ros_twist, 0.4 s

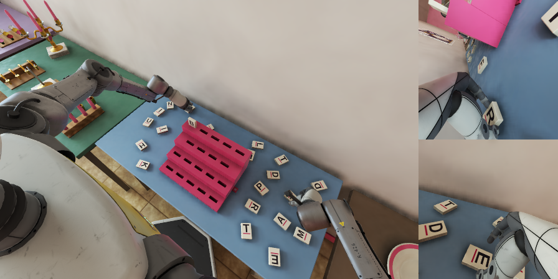R 557 -364 37, 9 22 -97, 94 -35 1, 35, tips 13 15 134, 16 86 135, 7 47 80, -11 43 72. L 701 355 17, 49 -10 -86, 11 99 -5, 22, tips 14 -23 134, 17 -74 135, 7 -47 77, -11 -44 68. Base. Camera 153 -206 852, 44 33 -83, 58 -81 -2

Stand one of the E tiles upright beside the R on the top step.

right_twist: {linear: {x: 0.000, y: 0.000, z: 0.000}, angular: {x: 0.00, y: 0.00, z: 0.00}}
right_gripper: {position: 0.036}
right_thumb: {thumb_x: 0.000, thumb_y: 0.000, thumb_z: 0.000}
right_index: {index_x: 0.000, index_y: 0.000, index_z: 0.000}
right_middle: {middle_x: 0.000, middle_y: 0.000, middle_z: 0.000}
right_ring: {ring_x: 0.000, ring_y: 0.000, ring_z: 0.000}
left_twist: {linear: {x: -0.006, y: -0.020, z: 0.093}, angular: {x: -0.04, y: 0.12, z: 0.38}}
left_gripper: {position: 0.007}
left_thumb: {thumb_x: -0.002, thumb_y: 0.019, thumb_z: 0.005}
left_index: {index_x: -0.004, index_y: -0.018, index_z: 0.007}
left_middle: {middle_x: 0.000, middle_y: 0.000, middle_z: -0.010}
left_ring: {ring_x: 0.000, ring_y: -0.003, ring_z: -0.012}
cmd_vel: {linear: {x: 0.000, y: 0.000}, angular: {z: 0.000}}
